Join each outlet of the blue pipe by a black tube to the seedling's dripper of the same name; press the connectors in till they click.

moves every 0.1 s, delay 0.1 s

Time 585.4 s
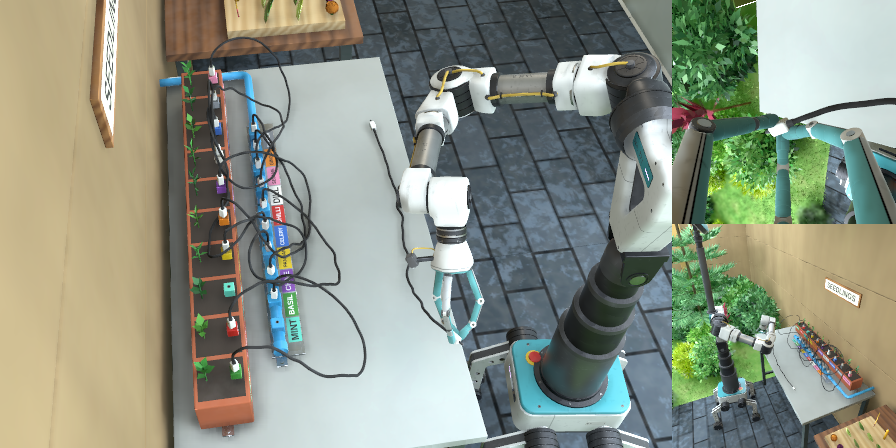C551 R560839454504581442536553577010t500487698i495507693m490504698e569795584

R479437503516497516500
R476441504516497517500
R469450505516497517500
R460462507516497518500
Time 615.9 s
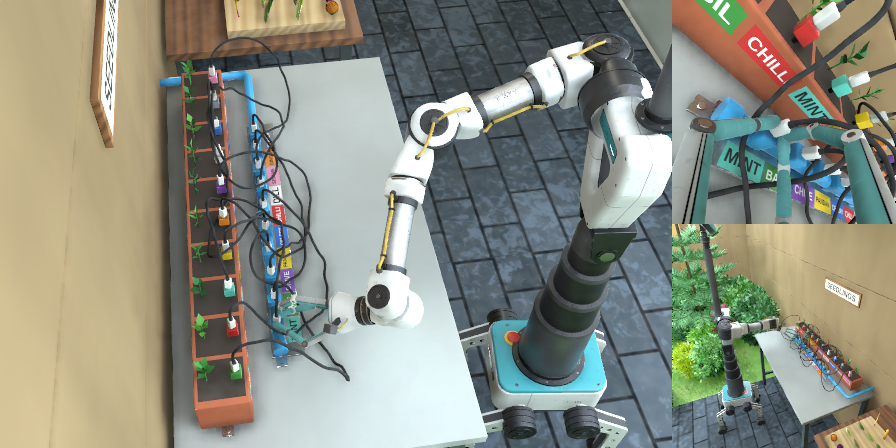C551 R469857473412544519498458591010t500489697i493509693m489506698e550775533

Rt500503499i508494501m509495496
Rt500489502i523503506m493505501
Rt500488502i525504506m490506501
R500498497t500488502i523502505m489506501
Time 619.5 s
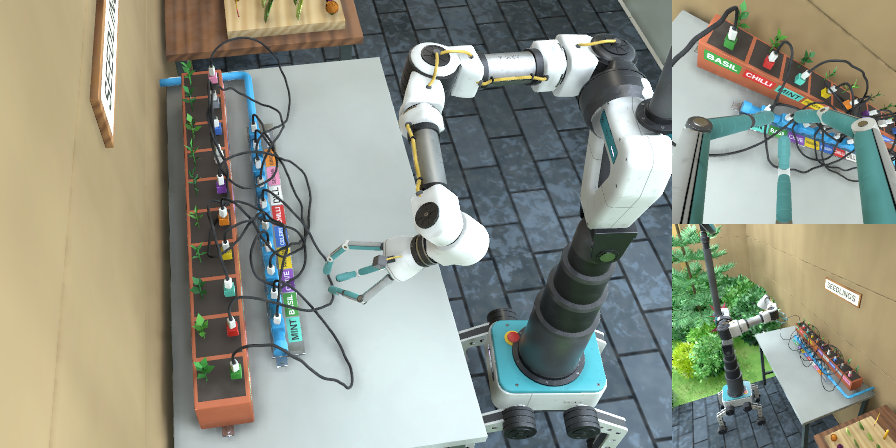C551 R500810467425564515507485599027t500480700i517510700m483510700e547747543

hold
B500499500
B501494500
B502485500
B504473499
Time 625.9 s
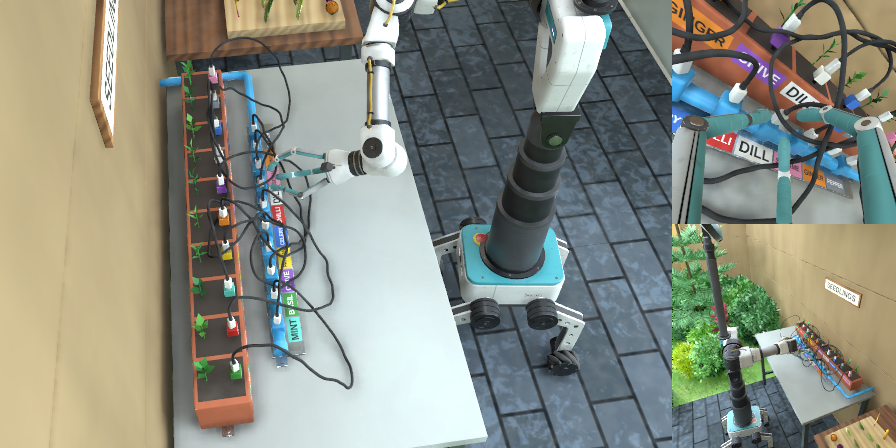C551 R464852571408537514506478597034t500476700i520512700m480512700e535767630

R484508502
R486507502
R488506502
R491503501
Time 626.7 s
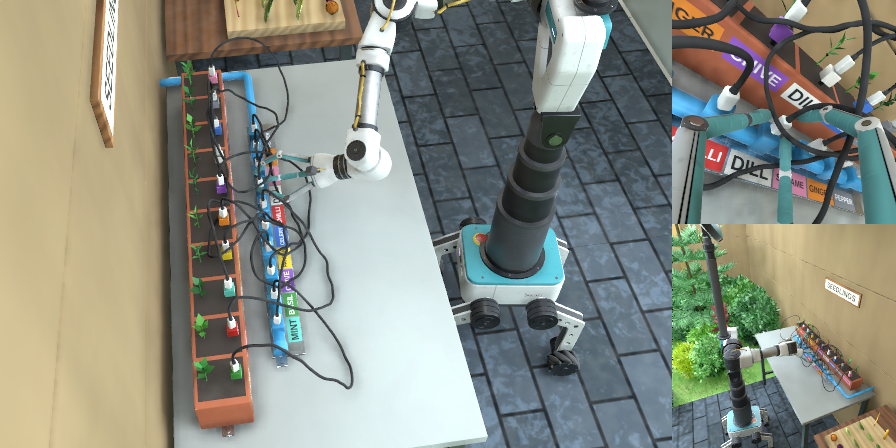C551 R456856572408537514505478597033t500476700i520512699m482512699e535771630

Rt500506500i496497500m503496500
Rt500505500i496497500m504496500
Rt500505500i496497500m503497500
Rt500506500i495497500m499500500
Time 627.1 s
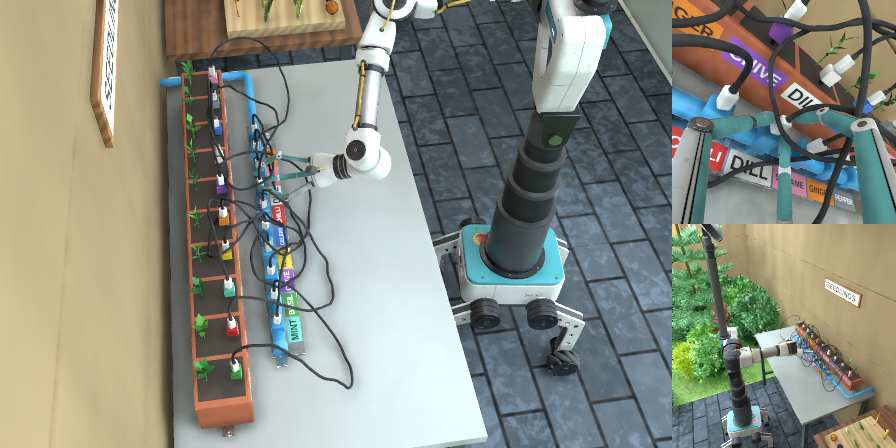C551 R456856572408537514505478597024t500482700i517510700m485509699e535771631

Rt500501500i495497500m499500500
Rt500500499i494496499
Rt500503499i498497499m500499500
Rt500517494i482489492m516490493
Rt500527490i470482485m529482487
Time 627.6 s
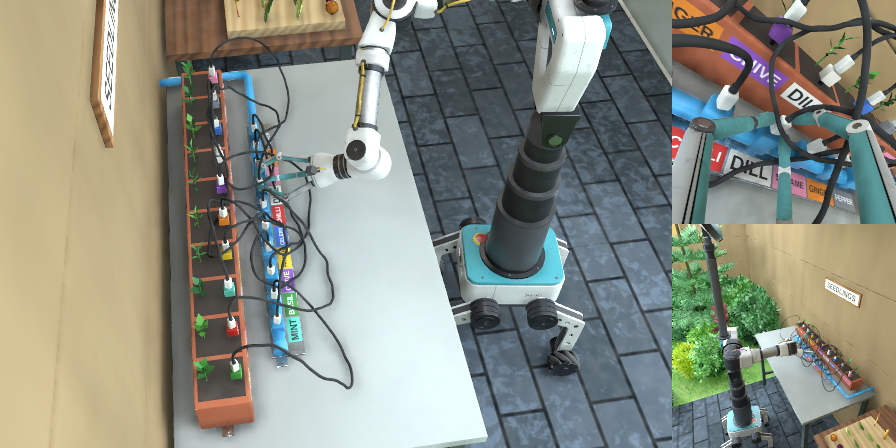C551 R456856572408537513505478597020t500484700i513509700m486509699e535771631

R501500499t500527489i468480483m530482485
Rt500529488i465478481m530479484
Rt500532486i462476478m532477482
Rt500535484i458474475m535475479
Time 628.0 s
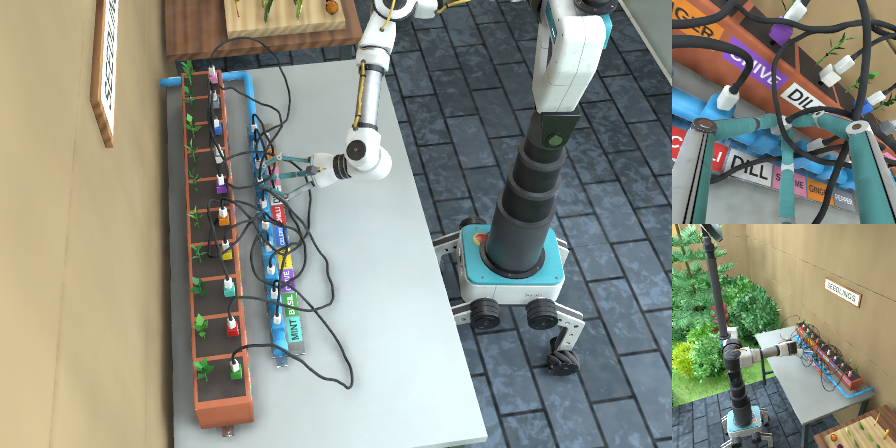C551 R456856572408537514505478597013t500487699i511509699m493509697e535771631

hold
Rm528474480
hold
hold
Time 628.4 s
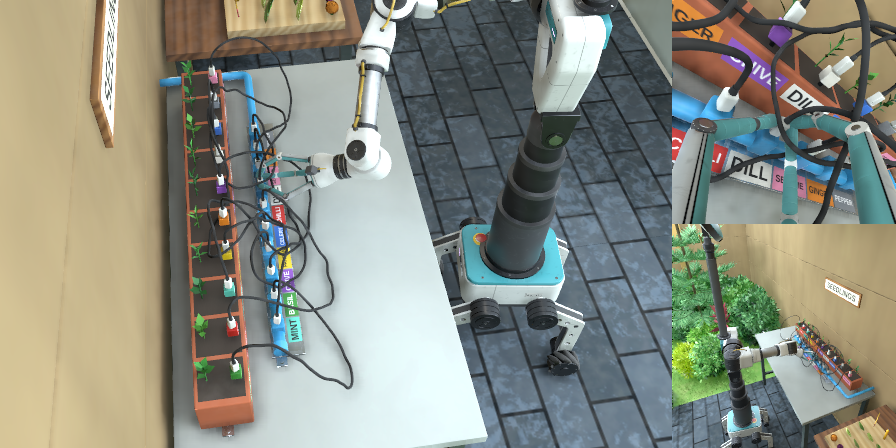C551 R456855572408537513505478597010t500488698i508508699m501510695e535771630

hold
hold
hold
R501503500
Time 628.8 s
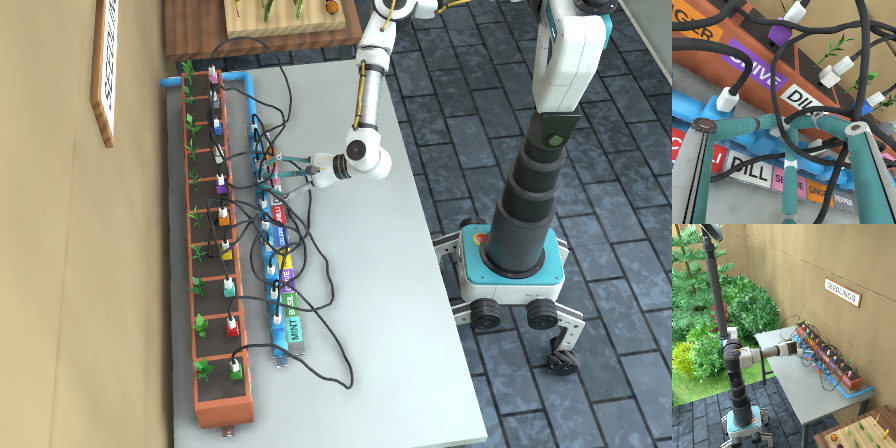C551 R456855572408537513505478597010t500488698i508508699m501510695e535771630

R501505500t500547475i447466461m540467467
R501507499t500550472i444464456m543465463
R502509500m543465463
R502510500t500550472i446464456
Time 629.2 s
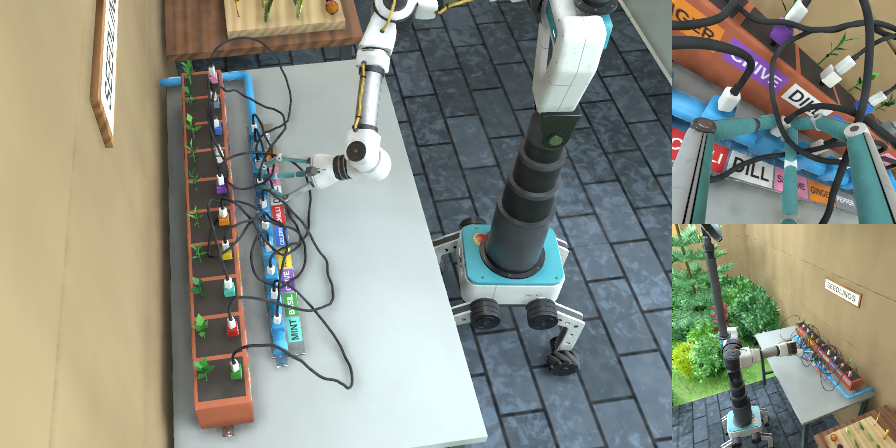C551 R455856572408537513506478598009t500488698i507508698m502509694e535772630

R502511500
hold
hold
hold
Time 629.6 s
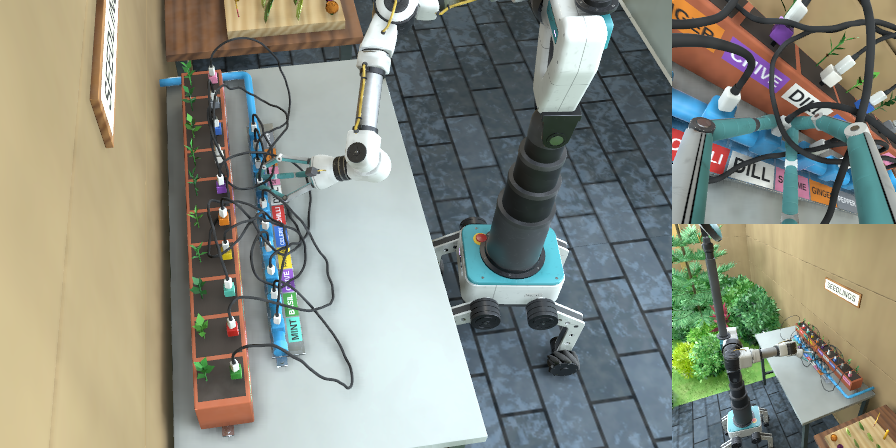C551 R455856571408536513506479598009t500488697i507508698m502509694e536772630

hold
hold
hold
R502511501
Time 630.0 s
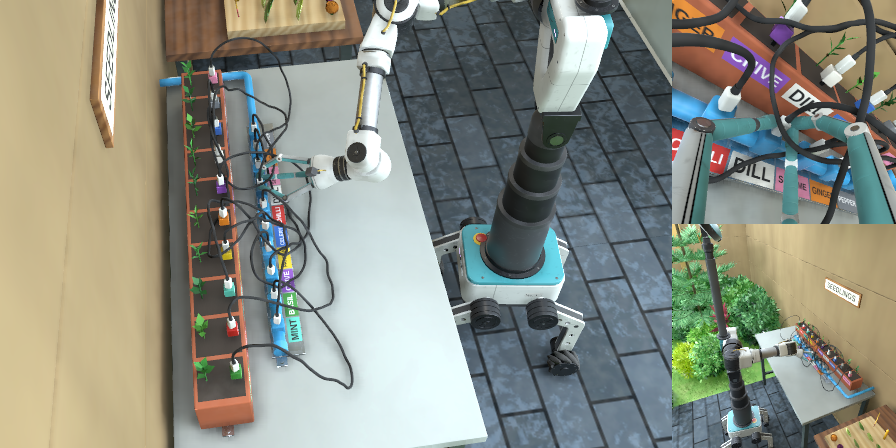C551 R455856571408536513506479598009t500488697i507508698m502510694e536773630

R502512500
hold
R502512500
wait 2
R502504500t500545477i449466461m538467469
R501498499t500542480i452468466m534469473
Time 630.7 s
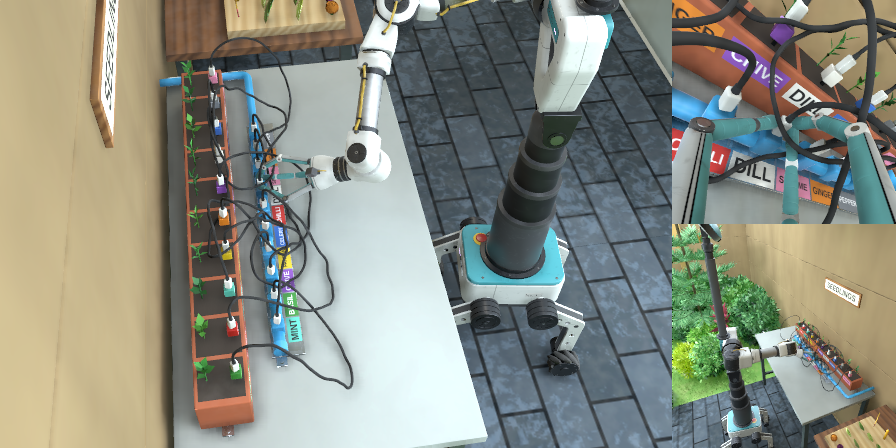C551 R455857571408536513506479598009t500489696i507509698m503510694e536773630

R500495499t500540482i455469469m532470476
R501495499t500538483i457470471m531471478
R501495499t500537484i459471472m530472479
Rt500537484i460472473m529473479
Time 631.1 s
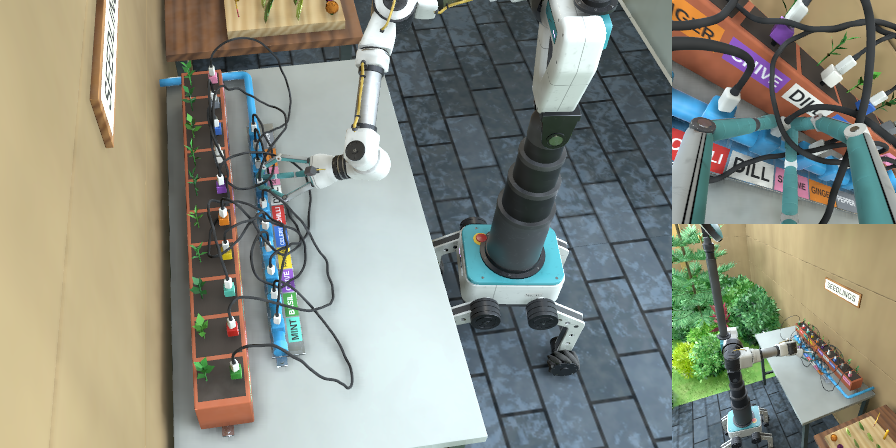C551 R455856571408538513505479598009t500488697i506509698m501510695e535771630

Rt500536484i461473474m529474480
Ri462473474m529474480
hold
Rt500535484i463474475m529477481
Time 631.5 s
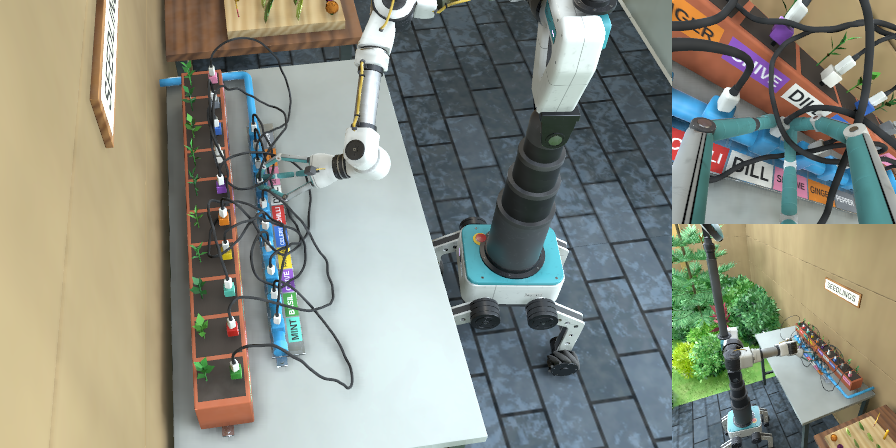C551 R455856572408538513505478597008t500488698i505508698m500509695e535771630

Rt500525490i474480484m519483489
R501498498t500505498i496493496m498495500
R505496498t500491502i513502501m483504504
R510494497t500489502i516503501m481505504
R518492495t500489502i517503502m483503503
R525490495t500496500i511503501m493500501
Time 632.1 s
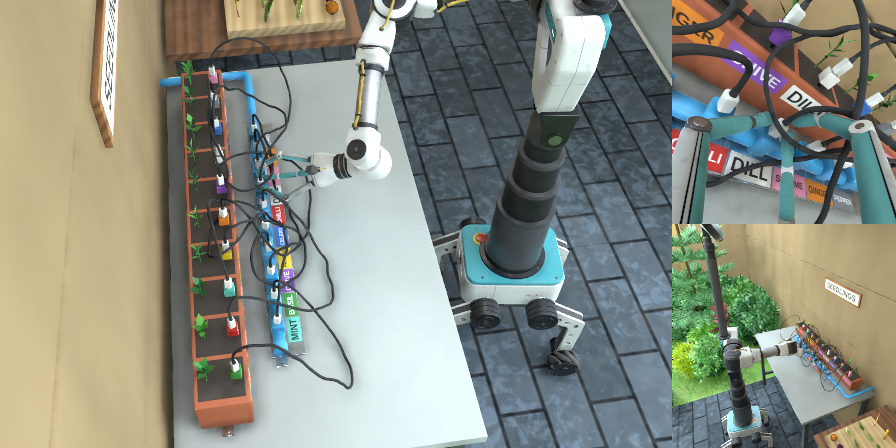C551 R456854571408537513505478597026t500480699i515510699m485512698e535770630

R529488495i507501500m499498500
R532486495t500502500m501499500
R533482495t500501500i497499500
R535476494i495499500
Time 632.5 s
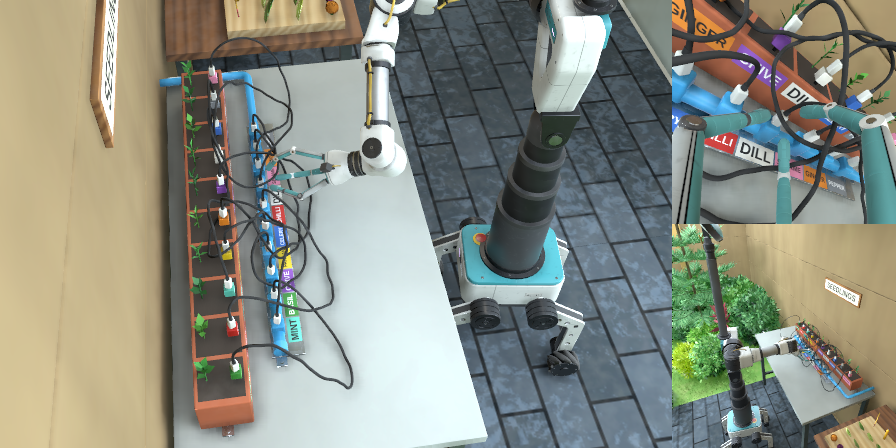C551 R465850570408537513505478597039t500476699i526513700m479512699e535767630

R537470493
R539464493
R540461494i499500500
R541458494500501499500
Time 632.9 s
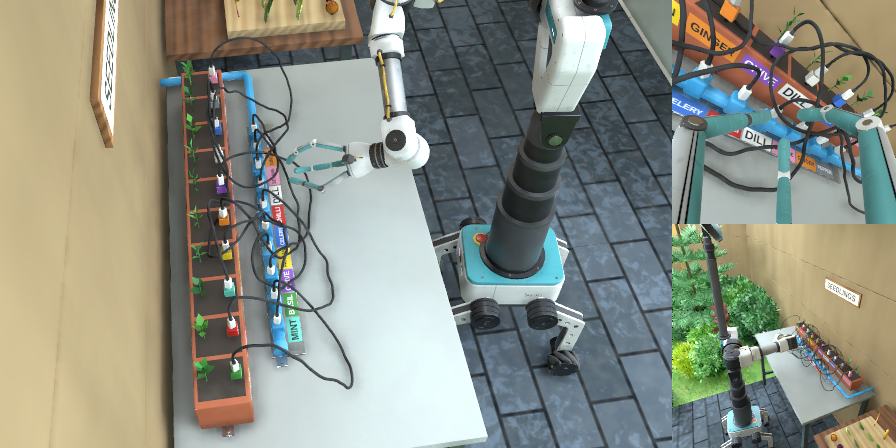C551 R476843568408537513505478597035t500477699i521512700m479512699e535760630

R543455494500501497500e504464494
R545452494500500496500e508454491
R547451494500500495500
R546452494499500495500e510458494
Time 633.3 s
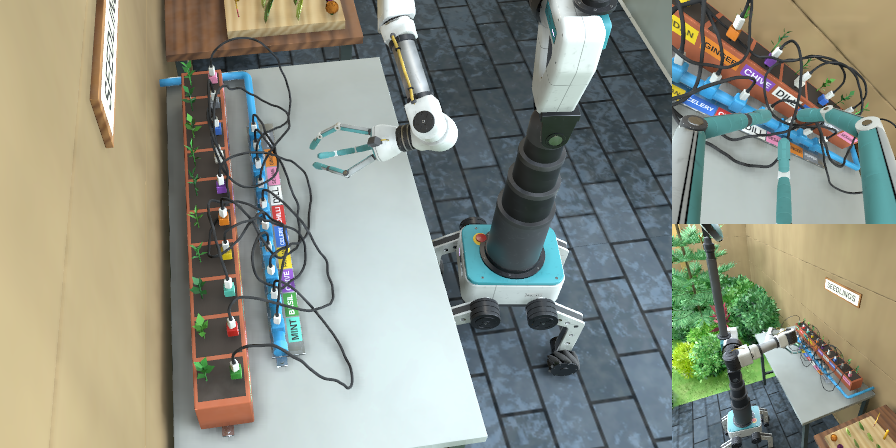C551 R493825566409540513504478598035t500477699i521512700m479512699e536747628

R537460495499501495500e511462494
R527471496e510469494
R515484498500501498500
R507493499
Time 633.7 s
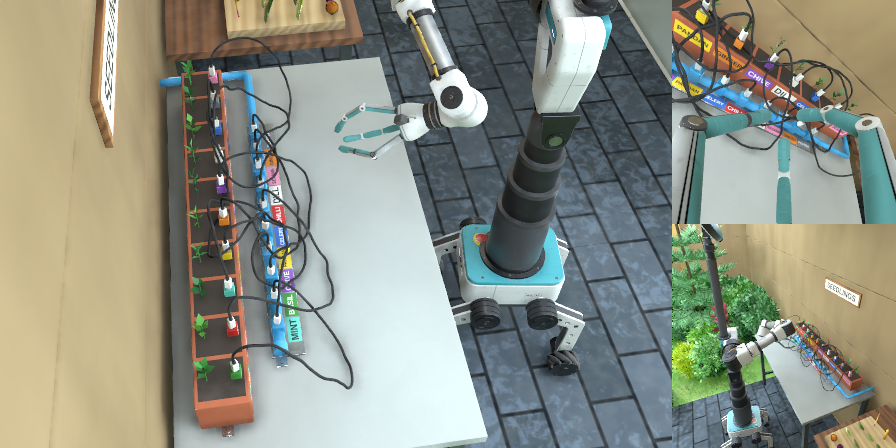C551 R507811564412545512503479598035t500477699i521512700m479512699e540733626

hold
hold
hold
hold
